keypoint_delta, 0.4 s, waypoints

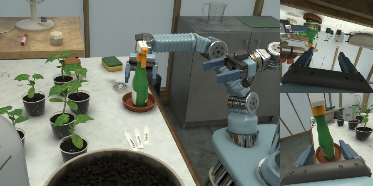R 25 476 983, -6 23 -97, -100 0 6, 84. L 250 400 895, -95 18 -27, 28 0 -96, 82. Camera 1419, 2 48 88, 100 -5 0

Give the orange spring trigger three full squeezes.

R504485561501501500501501500 L500500501500500499500500499
